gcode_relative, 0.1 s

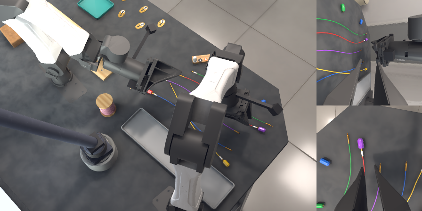R 368 -218 59, 7 -21 -98, -89 -46 4, 19. L 301 1 124, 48 -81 -33, -15 -45 88, 27. Camera -44 -473 1073, 22 40 -89, 77 -64 -9

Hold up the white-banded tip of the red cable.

T1 G91 G1 X1.3 Y0.3 Z-1.4 A-0.1 B0.1 C0.2 S18.9
